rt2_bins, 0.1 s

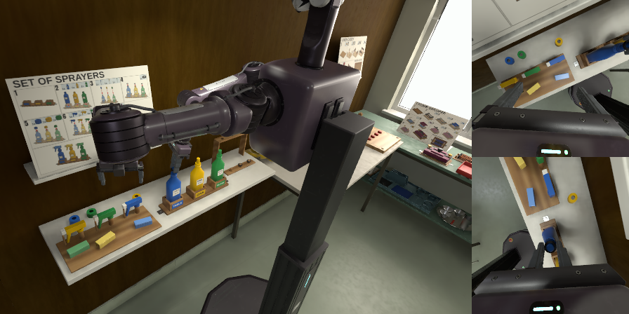R 434 175 1008, 4 18 -98, 97 -26 -1, 24. L 423 397 1050, 23 -13 -96, -50 -87 0, 110. Base. Camera -351 731 1691, 55 -65 -53, -70 -70 13

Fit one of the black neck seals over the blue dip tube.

0 128 128 124 128 128 128 213 128 128 128 128 128 128 0 128 128 128
